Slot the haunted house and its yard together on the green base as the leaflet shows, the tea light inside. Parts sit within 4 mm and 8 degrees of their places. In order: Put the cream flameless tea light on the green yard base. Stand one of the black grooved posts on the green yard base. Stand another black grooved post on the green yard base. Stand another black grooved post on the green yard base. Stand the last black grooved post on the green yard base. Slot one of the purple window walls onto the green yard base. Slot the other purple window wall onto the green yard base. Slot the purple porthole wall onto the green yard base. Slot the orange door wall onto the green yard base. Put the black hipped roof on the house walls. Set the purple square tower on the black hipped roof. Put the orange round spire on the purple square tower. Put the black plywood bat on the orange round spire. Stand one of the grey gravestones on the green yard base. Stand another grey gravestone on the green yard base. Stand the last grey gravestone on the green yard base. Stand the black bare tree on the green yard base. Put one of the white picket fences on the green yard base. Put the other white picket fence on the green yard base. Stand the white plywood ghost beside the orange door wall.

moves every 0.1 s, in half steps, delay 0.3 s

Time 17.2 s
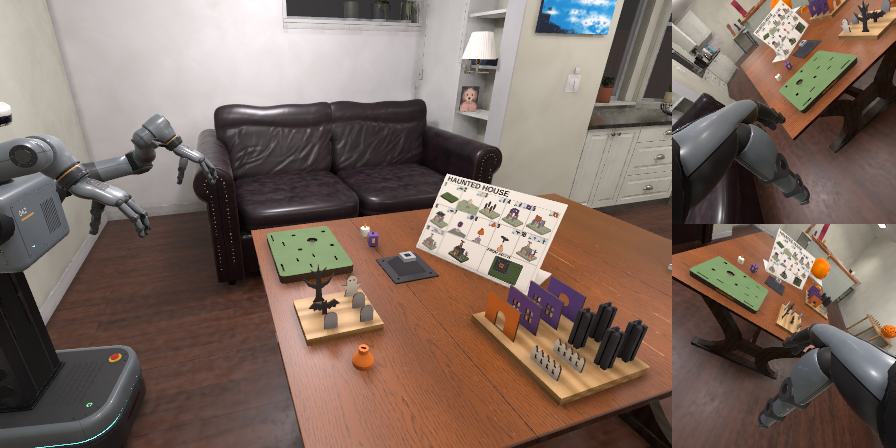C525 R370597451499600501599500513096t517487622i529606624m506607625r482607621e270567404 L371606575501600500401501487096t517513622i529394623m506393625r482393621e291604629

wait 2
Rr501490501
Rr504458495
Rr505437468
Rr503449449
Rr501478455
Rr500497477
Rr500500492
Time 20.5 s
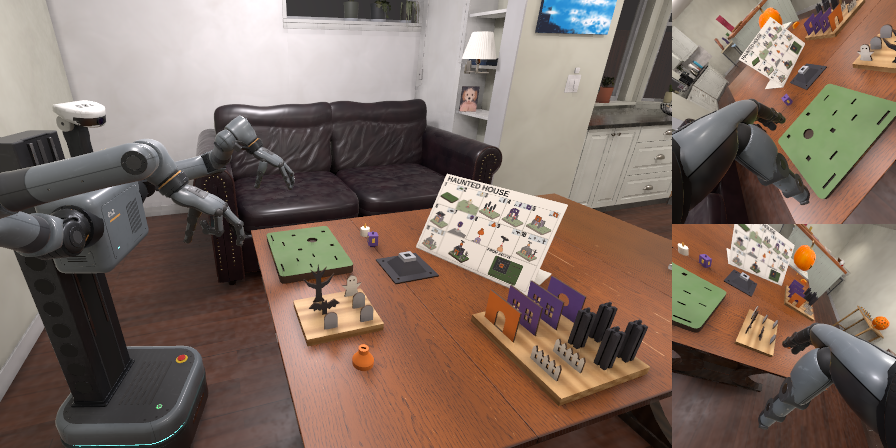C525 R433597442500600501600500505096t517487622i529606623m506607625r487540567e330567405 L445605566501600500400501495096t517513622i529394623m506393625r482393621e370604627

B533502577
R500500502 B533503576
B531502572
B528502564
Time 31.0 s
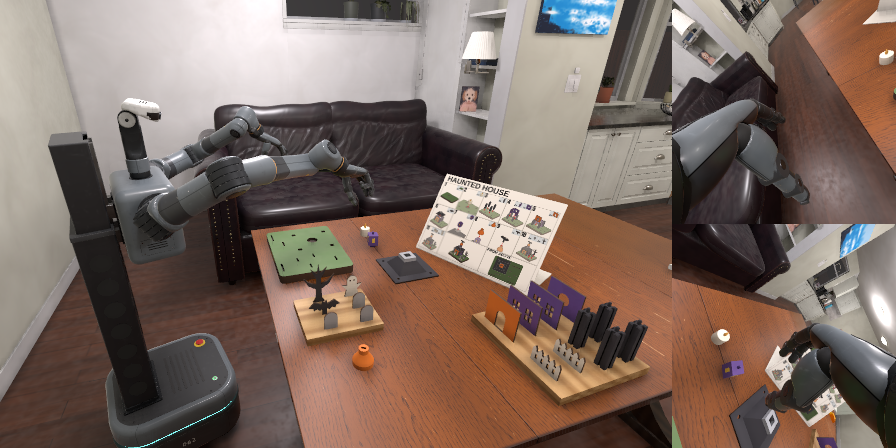C525 R523613550536592486567485573060t517508623i527585625m506585624r487540567e432570469 L432606642501600500416501446096t517513622i529394623m506393625r482393621e337604656

R493454392504522498500e469512435
R489466397506520500500e471522437
R482480407510518504500e475534439
R477494423512514507500e480542445
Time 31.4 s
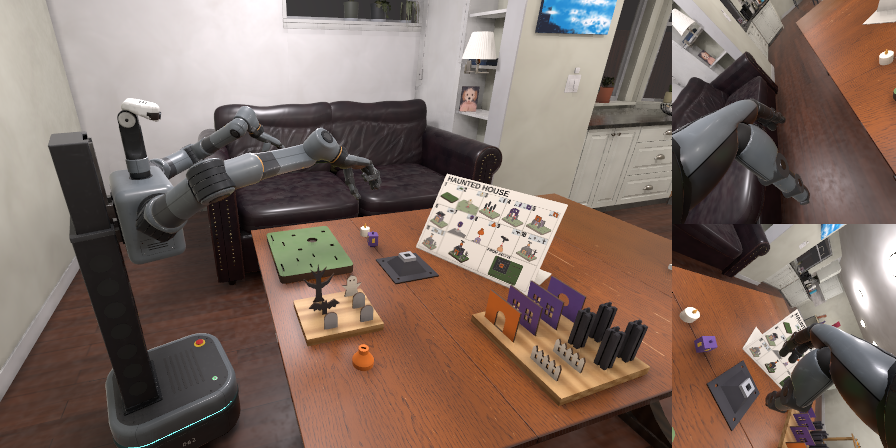C525 R524599528538591482576480562060t517508623i527585625m506585624r487540567e425569456 L432605642501600500416501446096t517513622i529394623m506393625r482393621e337604656

R475508443512510509500e490550454
R474518463514508511500e498556462
R473526483513504513500e505558472
R472530503511498513500e511556482
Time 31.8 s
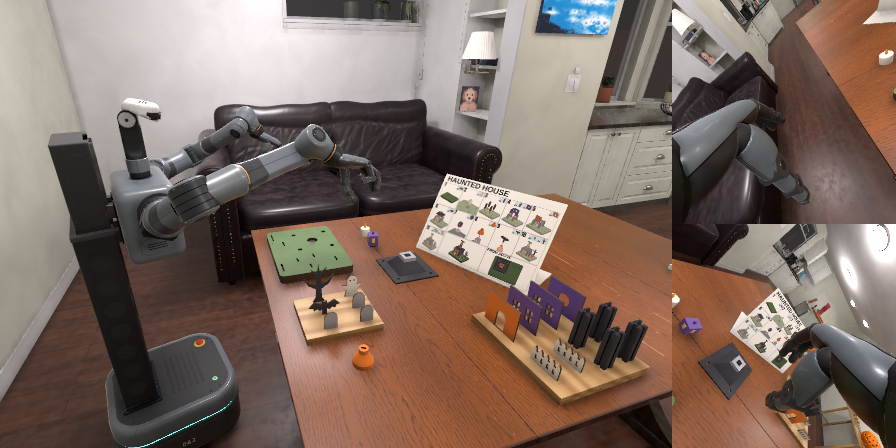C525 R520595508535592484584477550060t517508623i527585625m506585624r487540567e420576442 L432606641501600500416501446096t517513622i529394623m506393625r482393621e337604656

R471528521509494512500e516556491
R469528533509492512500e522556499
R468522545510490510500e526550507
R470518549506488508500e526544511
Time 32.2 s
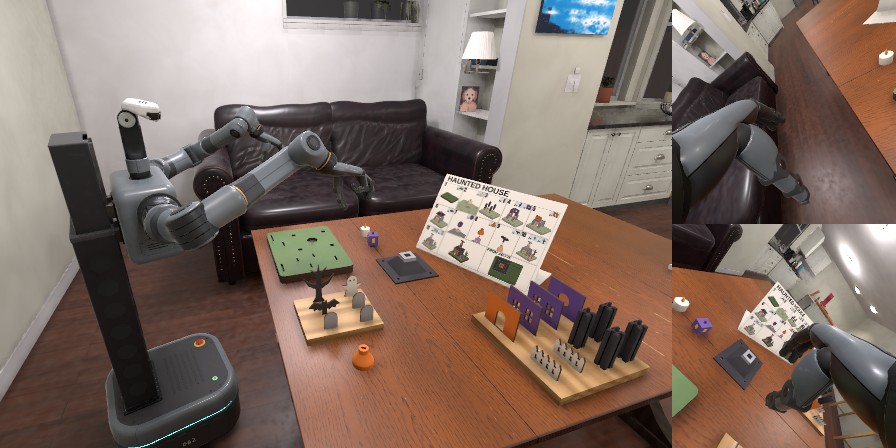C525 R514600505527596493586479546060t517508623i527585625m506585624r487540567e421589435 L432605641501600500416501446096t517513622i529394623m506393625r482393621e337604656

R470514549506488506500e525538515
R472510547504488506500e521528515
R476506539504490504500e519520517
R481504531502492502500e514518511
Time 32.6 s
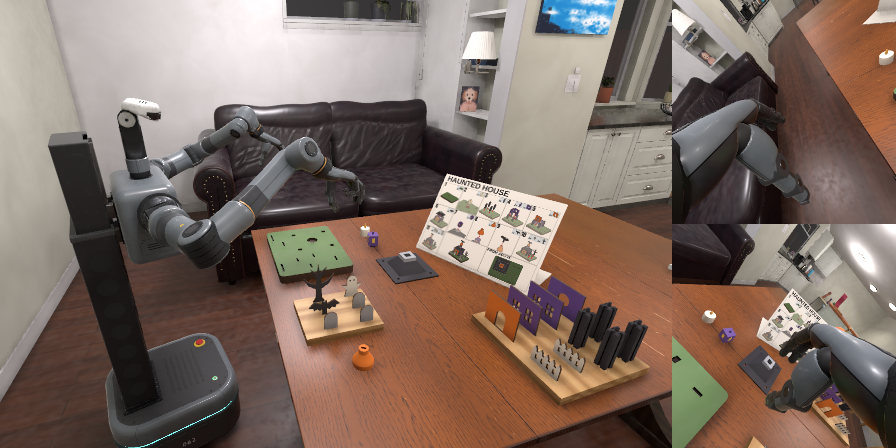C525 R507605514520598501584483551060t517508623i527585625m506585624r487540567e426600436 L432606641501600500416501446096t517513622i529394623m506393625r482393621e337604656

R487502521502494502500e512512511
R494500510e506510504
R498500502
hold
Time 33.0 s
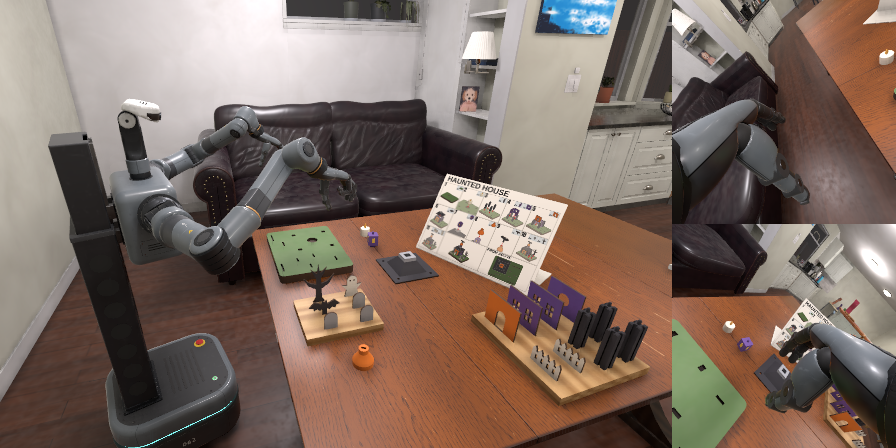C525 R502607523517599504581484557060t517508623i527585625m506585624r487540567e430605439 L432606642501600500416501446096t517513622i529394623m506393625r482393621e337604656

hold
hold
R506502510
R511504525500500502500
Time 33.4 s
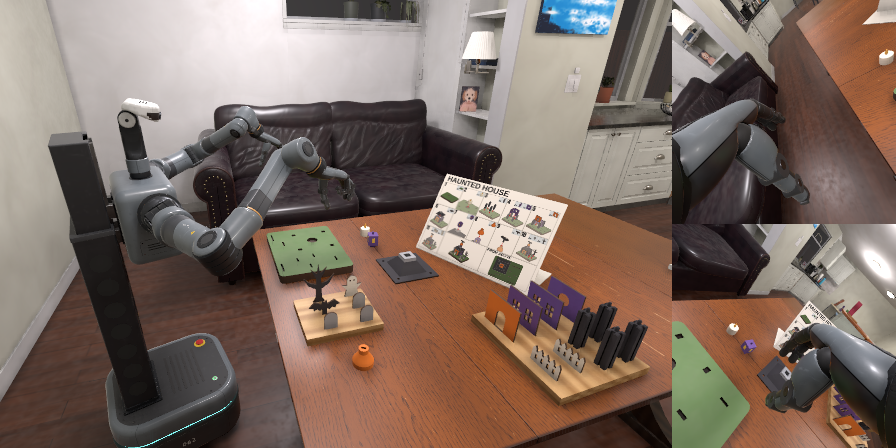C525 R501607524516599505580484558060t517508623i527585625m506585624r487540567e431606440 L432606642501600500416501446096t517513622i529394623m506393625r482393621e337604656

R516506541
R524512553500498504500
R531518567
R534522580500500502500
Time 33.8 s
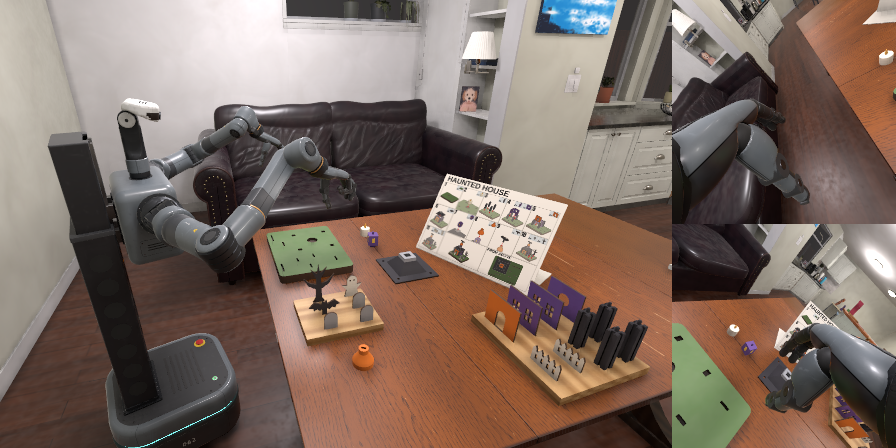C525 R502607527515599505580485558060t517508623i527585625m506585624r487540567e432605442 L432605641501600500416501446096t517513622i529394623m506393625r482393621e337604656

R536526590500500502500
R536528590500500502500
R538532590500500502500
R538536590500500502500
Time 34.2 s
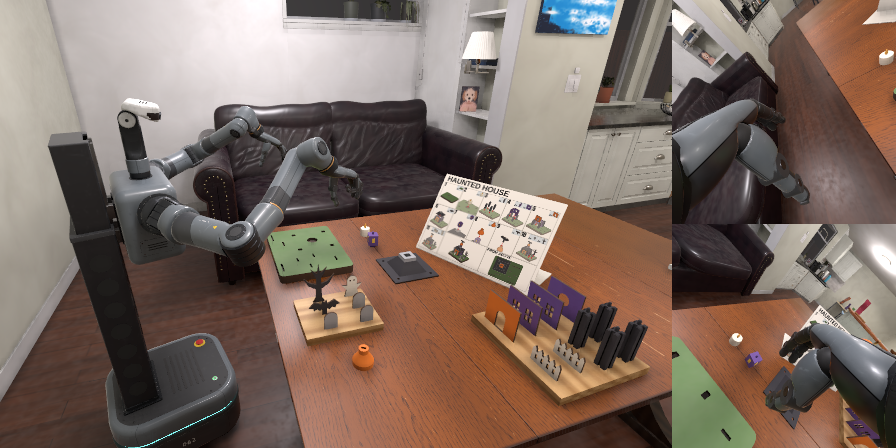C525 R509611543512599504580488558060t517508623i527585625m506585624r487540567e442608454 L432606641501600500416501446096t517513622i529394623m506393625r482393621e337604656

R538540588500498502500
R538544586500498502500
R536552582500500502500
R534558580502500502500
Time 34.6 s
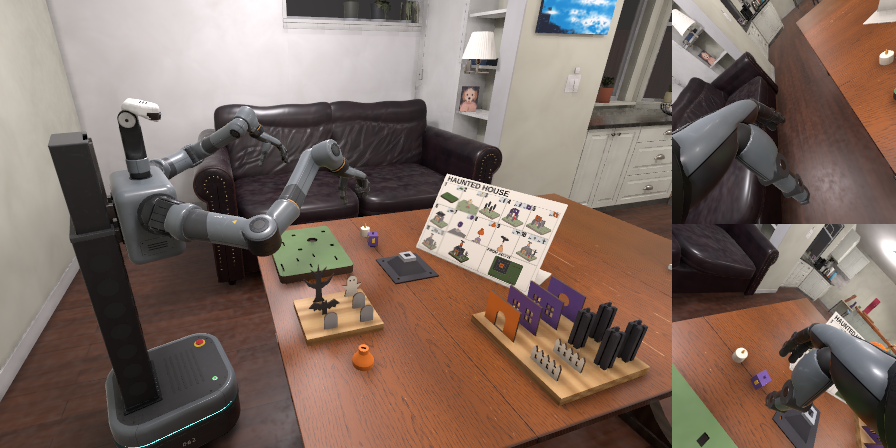C525 R517619562509600503580491559060t517508623i527585625m506585624r487540567e451612473 L432606642501600500416501446096t517513622i529394623m506393625r482393621e337604656

R531564569502500502500
R529572563500500502500
R524574549500500502500
R516572535
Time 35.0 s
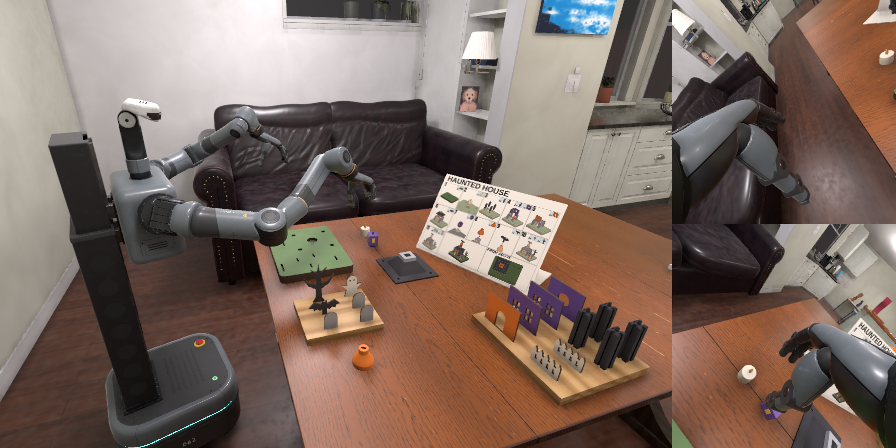C525 R524630580507600503580493560060t517508623i527585625m506585624r487540567e453614492 L432606642501600500416501446096t517513622i529394623m506393625r482393621e337604656

R511566519502500502500
R508560508
R504548502
R500536500e500510494
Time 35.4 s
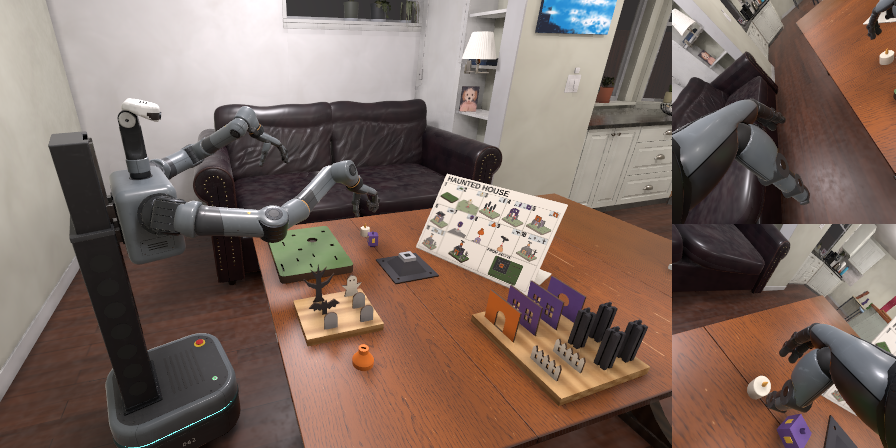C525 R528645589505600502580495560060t517508623i527585625m506585624r487540567e452617504 L432606642501600500416501446096t517513622i529394623m506393625r482393621e337604656

R500518500
R500506498
hold
hold
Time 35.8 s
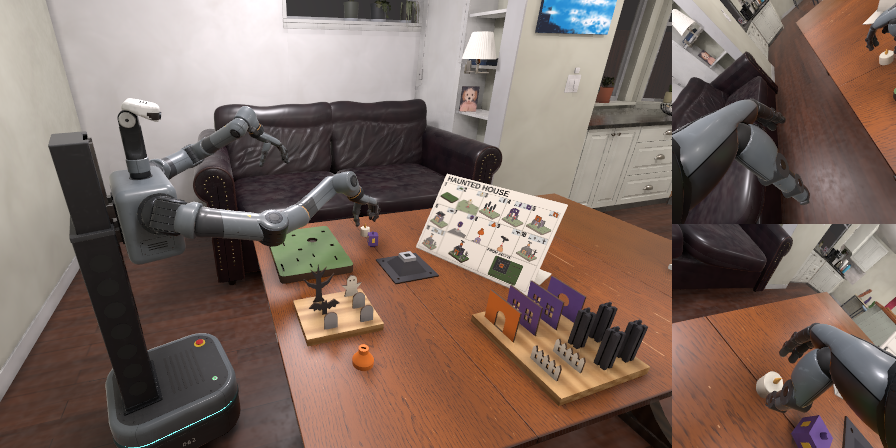C525 R529654590504600503580495560060t517508623i527585625m506585624r487540567e451621505 L432606642501600500416501446096t517513622i529394623m506393625r482393621e337604656

R500506496500500502500t500504500i500498500m500497500
R498514492498502502500t500505500i500496500m500495500
R498522492
R500526496500500500500t500504500i500499500m500499500
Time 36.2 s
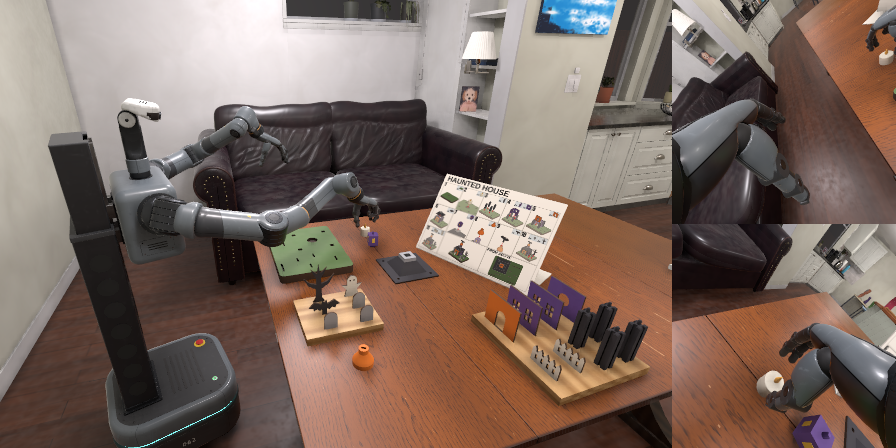C525 R529654590504600503580495560060t517508623i527585625m506585624r487540567e451621504 L432606642501600500416501446096t517513622i529394623m506393625r482393621e337604656

R500526500t501512499i500495499m500495499r500500498
R500526500t500503500i500498500m500498500r500499500
R498516500t500497500m500500501r500500501
Ri500501500r500500501
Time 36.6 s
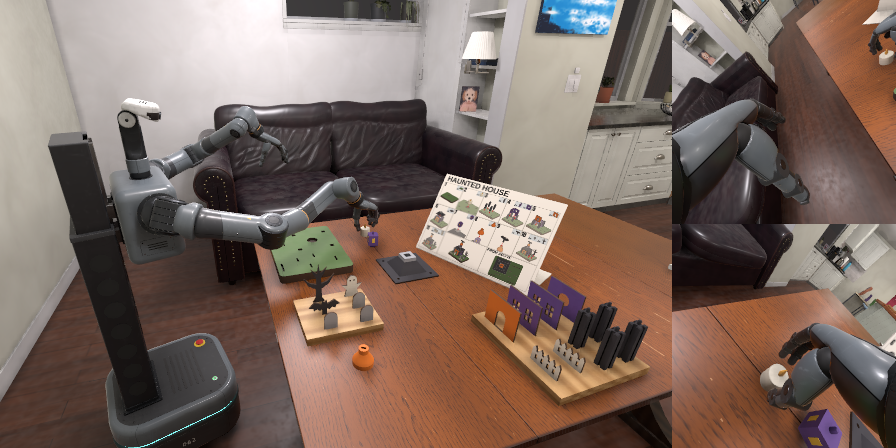C525 R529659589503600502580496560050t517514623i527581625m506581624r487540567e451623504 L432606642501600500416501446096t517513622i529394623m506393625r482393621e337604656

Ri500501500m500501500
hold
Rt500503500i500497500m500496499
Rt500506500i500495500m500495500
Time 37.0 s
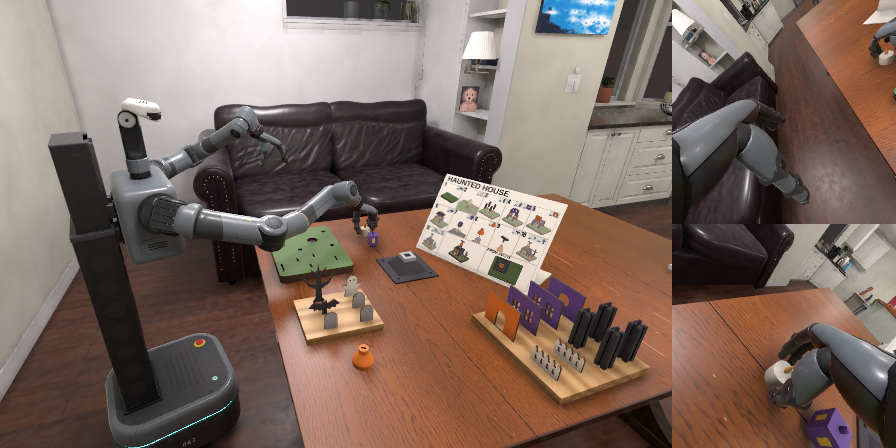C525 R529662589503600502580496560049t517514623i527579625m506580625r487540567e451625503 L432606642501600500416501446096t517513622i529394623m506393625r482393621e337604656

Rm500495500
Rt500504500i500495500m500495500
Rt500503500i500495500m500495500
Rt500503500i500495500m500495500
Rt500504500i500495500m500495500
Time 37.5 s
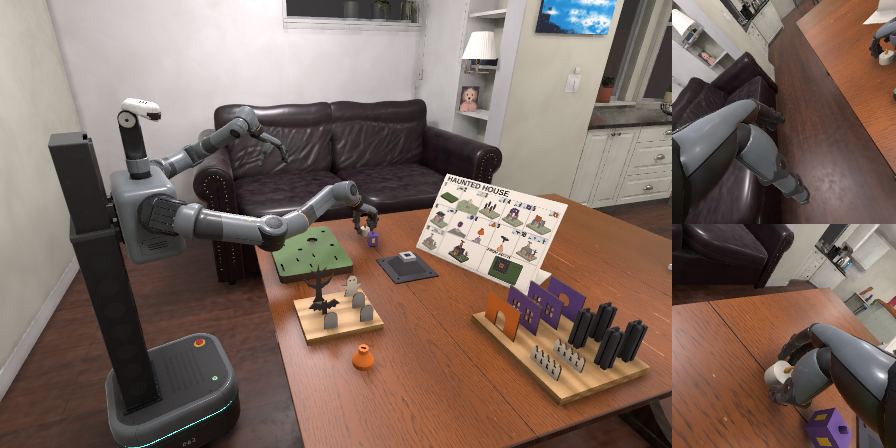C525 R529662589503600502580496560040t517519623i526575625m506574624r487540567e451625503 L432606642501600500416501446096t517513622i529394623m506393625r482393621e337604656

R500500500t500499500i500495500m500499500
Rt500501500i500499500
Rt501515497i500494498m500494498r500500499
Rt502529492i499488496m500487495r500500497
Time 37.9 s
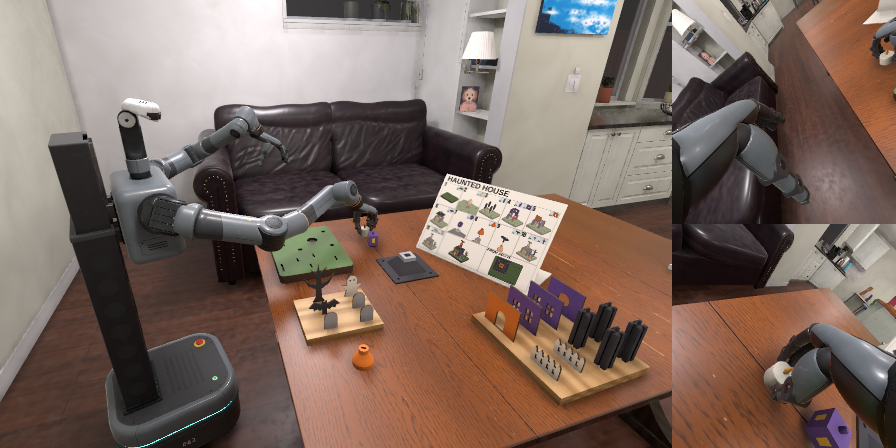C525 R529662589503600503580496560033t517520624i526570625m506569625r487540567e451625503 L432606642501600500416501446096t517513622i529394623m506393625r482393621e337604656

Rt502527492
Ri499487496m500487495r500500497
Rt503526492i499486496m500486495r500500497
Rt503527492r500500497
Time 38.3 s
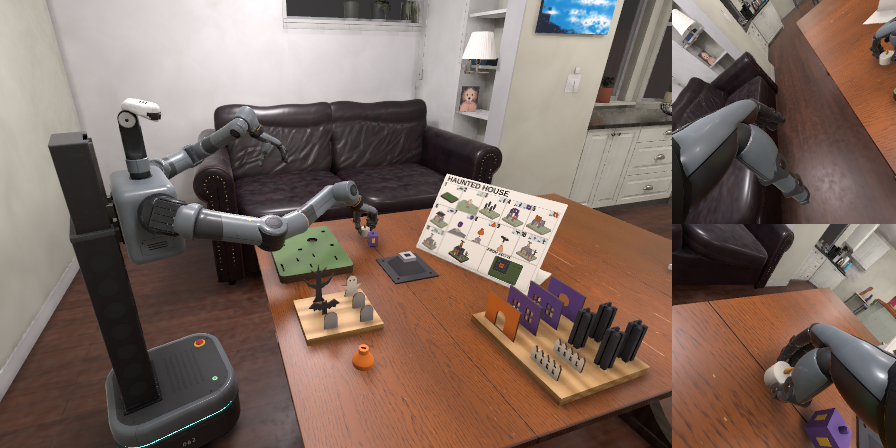C525 R529662589503600502580496560029t516523623i525569624m506569624r487540565e451625503 L432606642501600500416501446096t517513622i529394623m506393625r482393621e337604656

Rr500500497
Rt504528491i499485496m500486495r500500497
R500498500t504530491m500485495
R500486500t504530490m500485494r500501498
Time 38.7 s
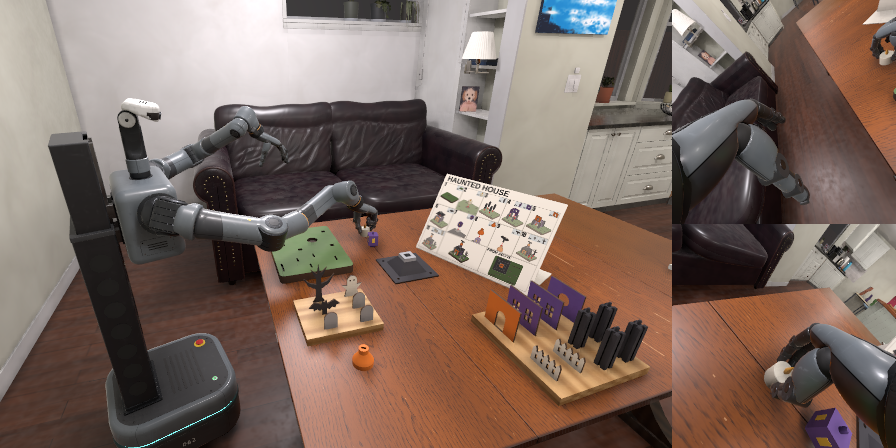C525 R529662589503600502580496560029t516523623i525568624m506568624r487540561e451625503 L432606642501600500416501446096t517513622i529394623m506393625r482393621e337604656

R498472498t504531490i499484496
R486460493500498500500t504531489i499484495m500484494r500501499
R471454485500494500500t504532489i499483495r500501499
R447456472500492500500t504533489r500501499
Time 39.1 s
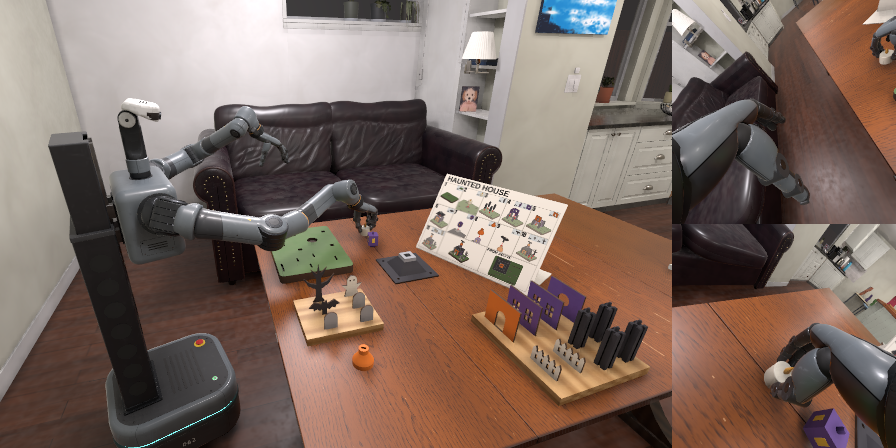C525 R529660589503600503580496560029t517523623i525568624m506568624r487541558e451624503 L432606642501600500416501446096t517513622i529394623m506393625r482393621e337604656

R426460461500492502500t505536486i498481494m500482492r500501499
R412470456498490502500
R408476454498490502500e492500416
R406484452500492502500m500482493
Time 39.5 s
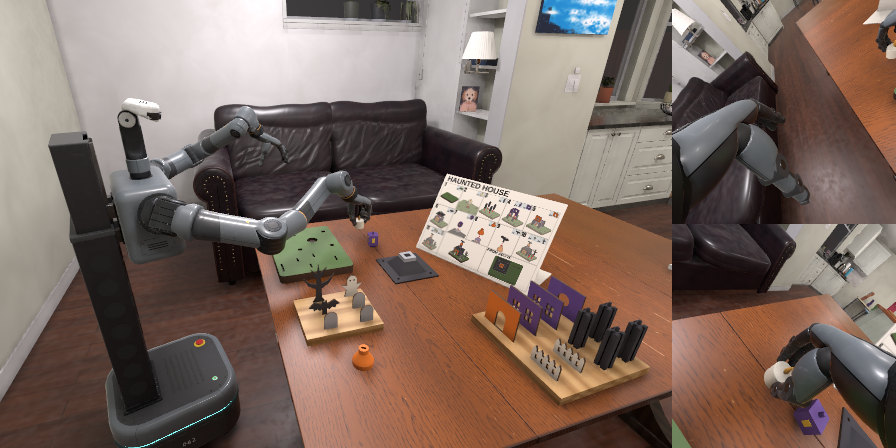C525 R520651585504600503578495563029t517523623i525568625m506568624r487542557e452623496 L432606642501600500416501446096t517513622i529394623m506393625r482393621e337604656

R404488452500492502500
R406494454498490502500
R412498456498490502500
R420504460498492502500
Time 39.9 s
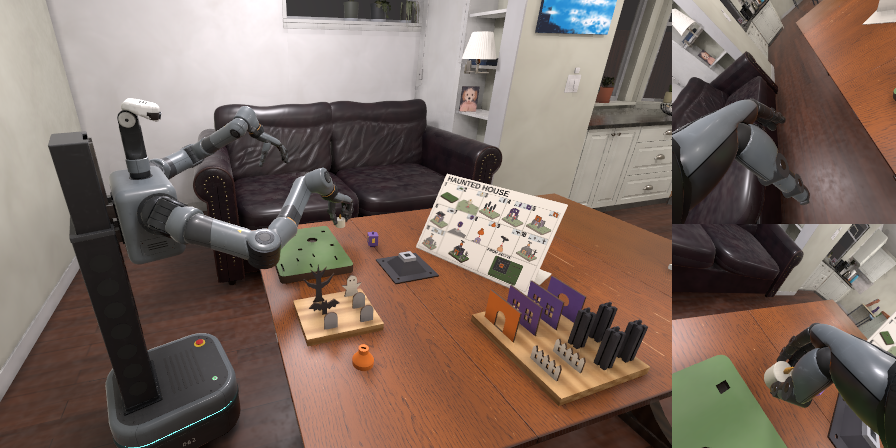C525 R501646575504600503574495568028t517523623i525568625m506568624r486543556e450624478 L432606642501600500416501446096t517513622i529394623m506393625r482393621e337604656

R430508465498492502500
R449518476500494504500
R469526485500494502500
R484530491
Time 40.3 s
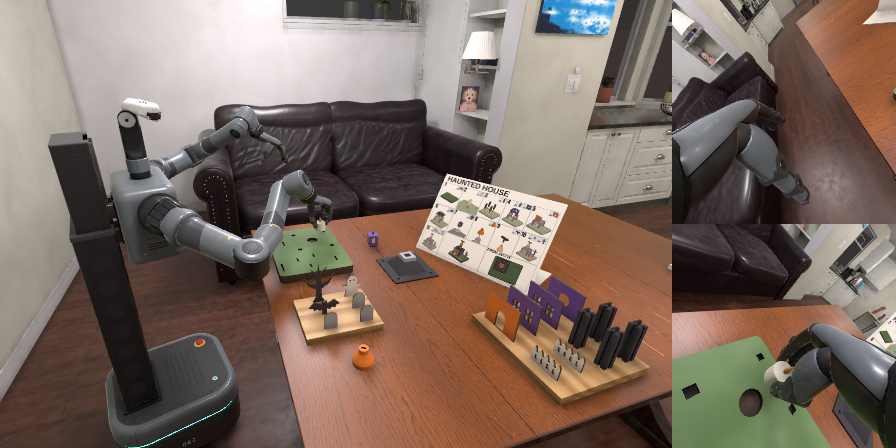C525 R483646566504600503569495572028t517523623i525568625m506568624r486543556e445625463 L432606642501600500416501446096t517513622i529394623m506393625r482393621e337604656

R496524498
R500514500500500502500
hold
hold
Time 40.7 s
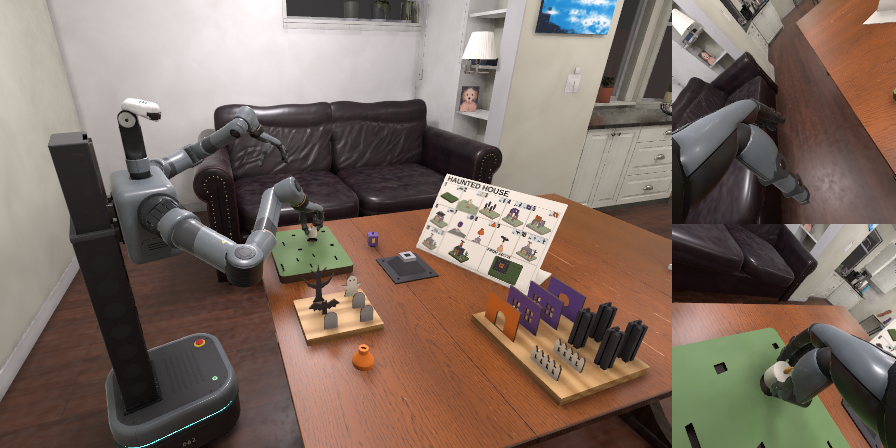C525 R477651563503600503567496574028t517523623i525568625m506568624r486543556e441625456 L432606642501600500416501446096t517513622i529394623m506393625r482393621e337604656

hold
R500502498
R500504496
R500504494
R500504494500500498500
R500506498
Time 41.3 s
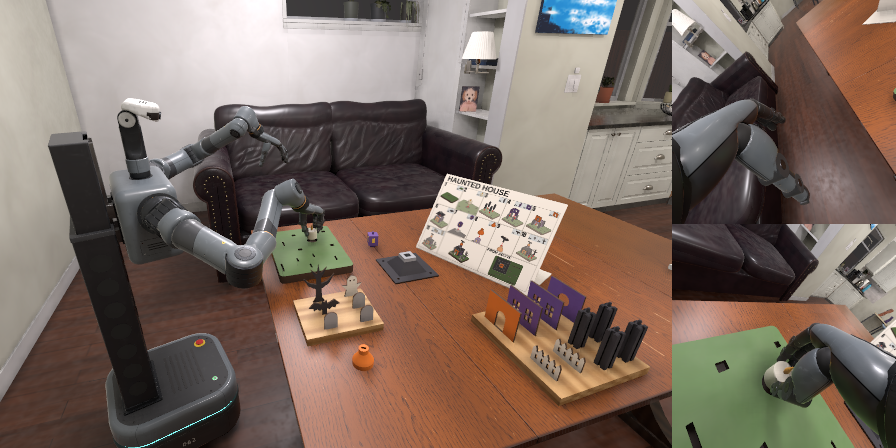C525 R477652563502600503567496574028t517523623i525568625m506568624r486543556e441626456 L432606642501600500416501446096t517513622i529394623m506393625r482393621e337604656

R500510500
R500512500
R500512500
hold
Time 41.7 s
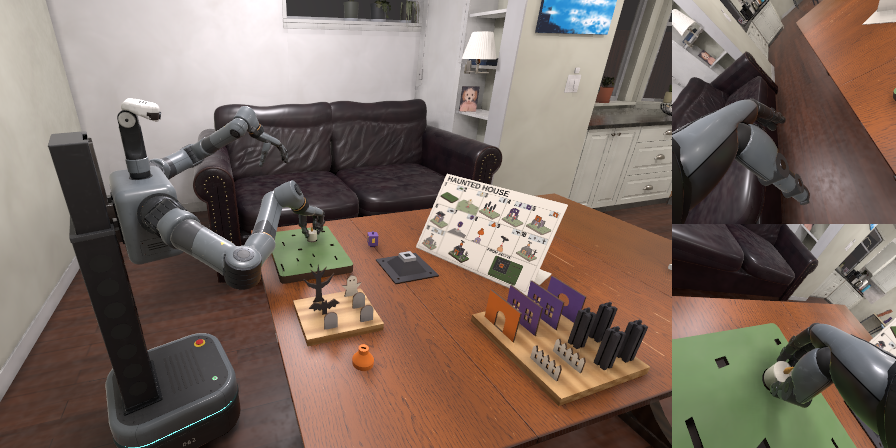C525 R477653562503600503567496574028t517523623i525568625m506568624r486543556e440626455 L432606642501600500416501446096t517513622i529394623m506393625r482393621e337604656

hold
hold
R500504500
R500508500
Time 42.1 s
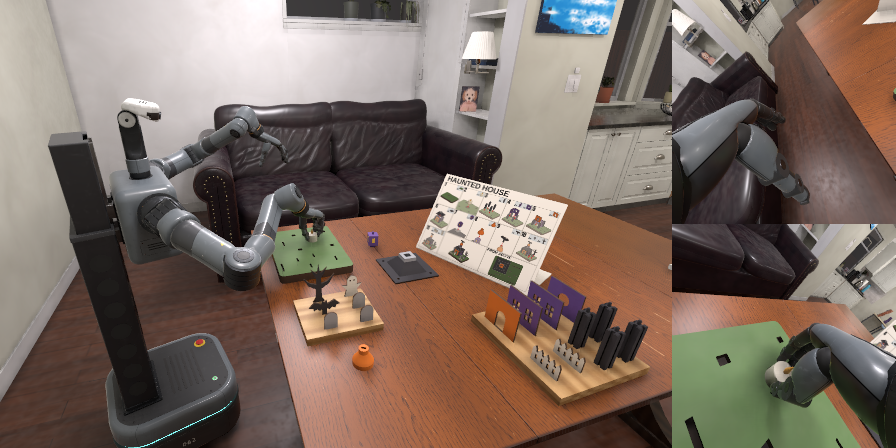C525 R477655562503600503567496574028t517523623i525568625m506568624r486543556e440627455 L432606642501600500416501446096t517513622i529394623m506393625r482393621e337604656

R500508500
R500506500
R500504500
hold
